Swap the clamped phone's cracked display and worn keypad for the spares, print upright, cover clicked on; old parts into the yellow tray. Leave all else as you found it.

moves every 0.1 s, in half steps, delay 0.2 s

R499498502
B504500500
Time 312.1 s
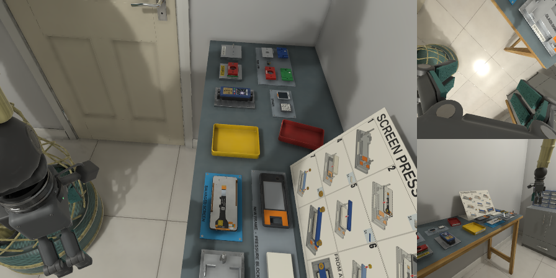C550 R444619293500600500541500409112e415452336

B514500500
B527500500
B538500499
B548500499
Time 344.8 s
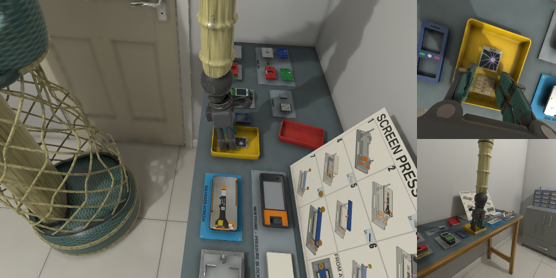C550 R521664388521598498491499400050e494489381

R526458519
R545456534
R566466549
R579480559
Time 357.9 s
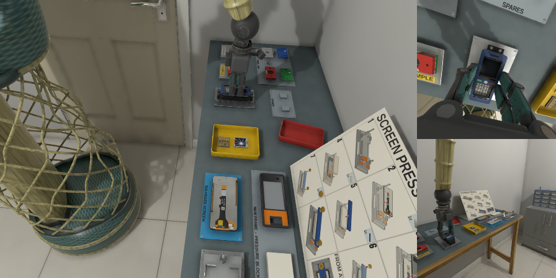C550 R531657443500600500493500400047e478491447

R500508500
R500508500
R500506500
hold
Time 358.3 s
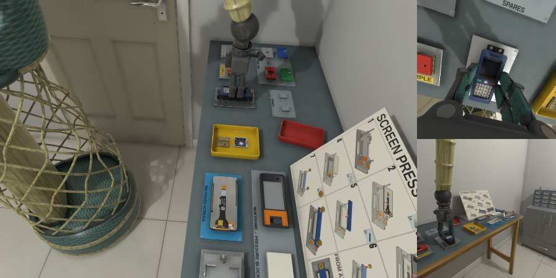C550 R531659442500600500493500400047e479493447

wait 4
R500502500
hold
hold
R500508500
R500514500
R500518500
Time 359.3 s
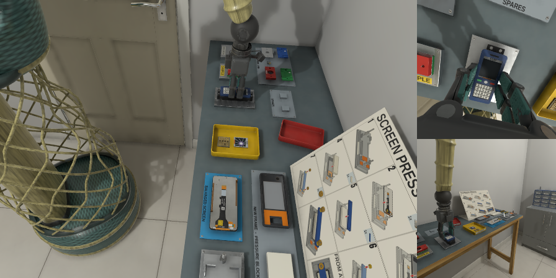C550 R531659442500600500493500400047e479493447

R500520500
R500522500
hold
R498520499
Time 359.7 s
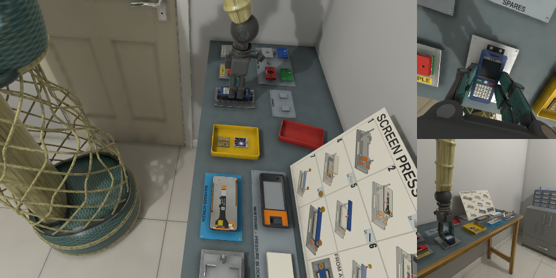C550 R531659442500600500493500400047e479493447

R500514500
R500510500
R500508500
R500506500
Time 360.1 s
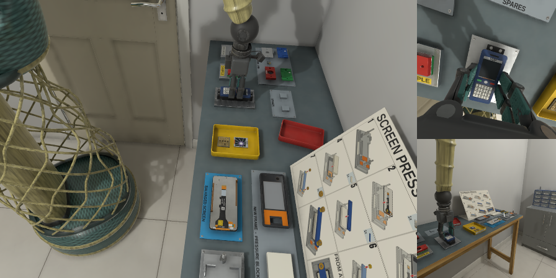C550 R531660442500600500493500400047e479494447

hold
hold
R500504500
R500502500
R500500500
R500498500
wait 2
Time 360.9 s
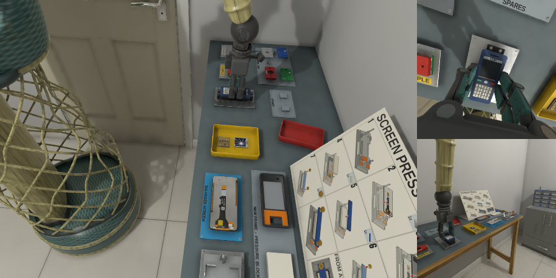C550 R531660442500600500493500400047e479493447

hold
R500500500
hold
hold
R500500500500498500516
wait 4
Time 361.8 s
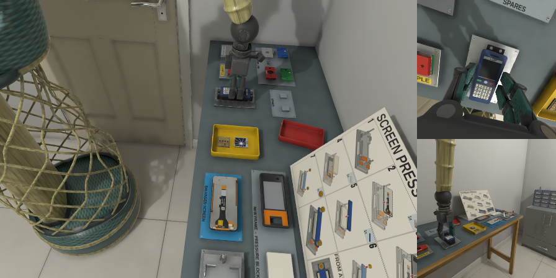C550 R531660442500600500493500400062e479493447

hold
R497480500
R497456500500500500514
R493432502
R484422500499500502527e457442514
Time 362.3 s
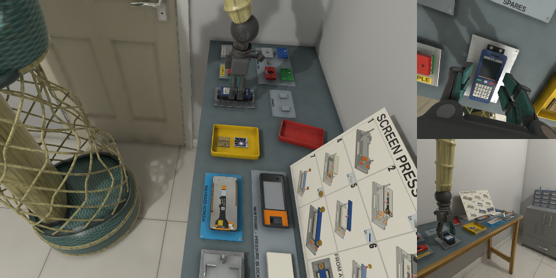C550 R530658442500600500494500400064e479492447

R479424501
R475432503
R477448502
R482462501500502500500
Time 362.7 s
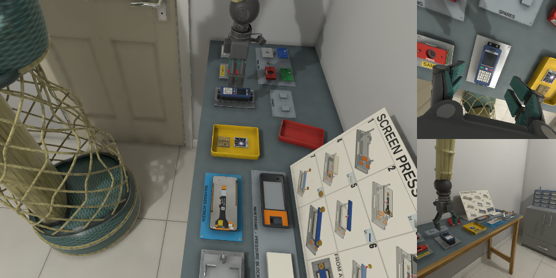C550 R528643442499600500494500400090e471479448

R486474499
R492482501
R496492502
R497498500
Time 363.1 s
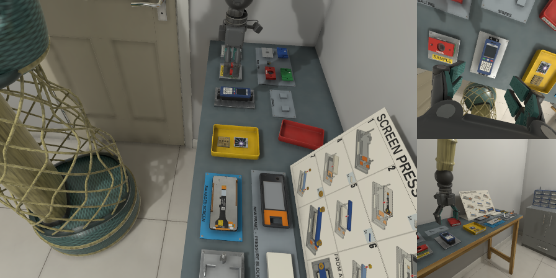C550 R524634442500600500493500400090e465471448

hold
hold
hold
hold
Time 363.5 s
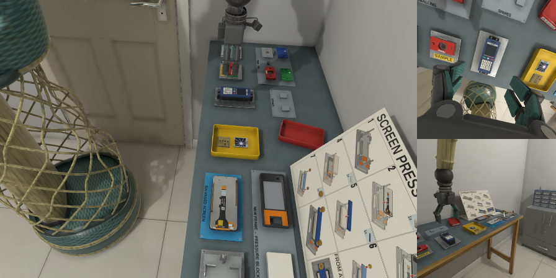C550 R523632443500600500493500400091e464470448

hold
hold
hold
hold
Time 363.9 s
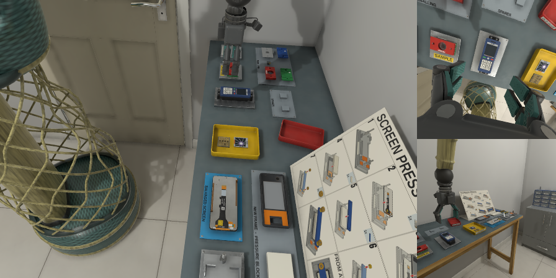C550 R523632443500600500493500400091e464470448

hold
hold
hold
hold
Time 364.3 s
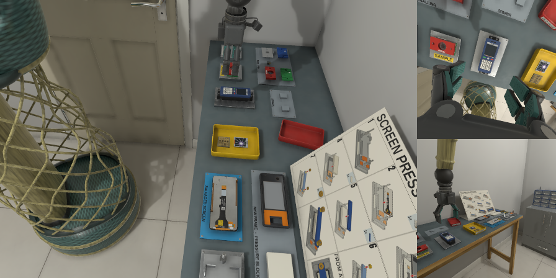C550 R523632443499600500493500400091e464470448

done
